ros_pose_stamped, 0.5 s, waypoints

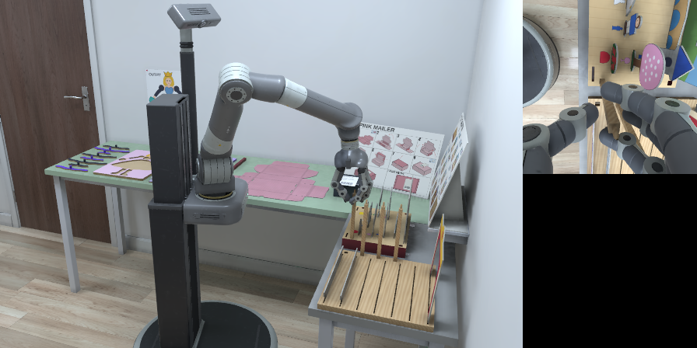R 556 -54 200, 13 -3 -99, 96 -22 14, 28, tips 0 -26 175, 30 -2 174, 0 25 178, -30 -2 174. Base. Camera 380 -1638 858, -9 93 -35, 100 9 0
pose: {position: {x: 0.5559, y: -0.0544, z: 0.1998}, orientation: {x: 0.781, y: 0.621, z: 0.044, w: 0.053}}
gripper: {position: 0.0276}
thumb: {thumb_x: 0.0000, thumb_y: -0.0256, thumb_z: 0.1746}
index: {index_x: 0.0303, index_y: -0.0017, index_z: 0.1740}
middle: {middle_x: 0.0000, middle_y: 0.0253, middle_z: 0.1784}
ring: {ring_x: -0.0303, ring_y: -0.0016, ring_z: 0.1739}
base: {forward: 0.0000, left: 0.0000, turn_left: 0.000}

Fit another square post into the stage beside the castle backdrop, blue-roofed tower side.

pose: {position: {x: 0.5561, y: -0.0544, z: 0.2153}, orientation: {x: 0.782, y: 0.620, z: 0.044, w: 0.052}}
gripper: {position: 0.0284}
thumb: {thumb_x: 0.0000, thumb_y: -0.0273, thumb_z: 0.1758}
index: {index_x: 0.0303, index_y: 0.0244, index_z: 0.1780}
middle: {middle_x: 0.0000, middle_y: 0.0248, middle_z: 0.1784}
ring: {ring_x: -0.0303, ring_y: 0.0234, ring_z: 0.1779}
